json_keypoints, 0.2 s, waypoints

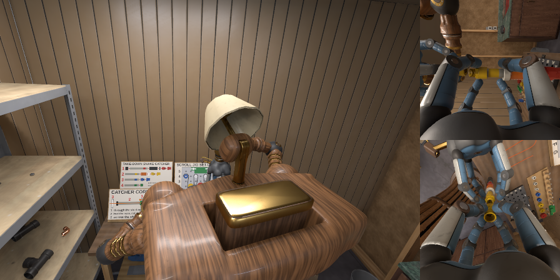R 396 -91 442, 0 0 -100, -1 -100 0, 22, tips 0 -20 178, 21 0 178, 0 22 178, -21 0 179. L 410 -77 349, -51 -86 0, -62 36 -70, 58, tips 0 38 179, 39 0 179, 0 -39 179, -39 0 179. Base. Camera -453 298 1127, 86 -33 -39, -33 -94 5
{"right": {"points": [396.1, -90.7, 562.1, 396.2, -69.5, 442.1, 395.9, -111.7, 442.1], "thumb": [0.0, -20.2, 178.5], "index": [20.9, -0.2, 178.4], "middle": [0.1, 21.6, 178.1], "ring": [-20.9, -0.2, 178.9]}, "left": {"points": [470.7, 27.0, 349.4, 386.2, -62.6, 322.1, 434.0, -90.6, 376.6], "thumb": [0.0, 38.4, 178.7], "index": [38.7, -0.2, 179.1], "middle": [0.1, -38.9, 178.9], "ring": [-38.6, 0.0, 179.1]}, "base": [0.0, 0.0, 0.000]}

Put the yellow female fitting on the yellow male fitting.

{"right": {"points": [402.0, -82.9, 557.1, 402.0, -68.7, 437.1, 401.8, -97.0, 437.1], "thumb": [0.0, -7.3, 171.6], "index": [1.6, -0.1, 168.0], "middle": [-0.7, 2.5, 167.8], "ring": [-0.5, 0.0, 167.4]}, "left": {"points": [471.2, 27.1, 350.8, 386.9, -62.4, 322.9, 434.5, -90.6, 377.3], "thumb": [0.0, 37.9, 178.6], "index": [38.3, -0.2, 179.1], "middle": [0.1, -38.5, 178.9], "ring": [-38.2, 0.0, 179.1]}, "base": [-0.1, -0.3, 0.001]}
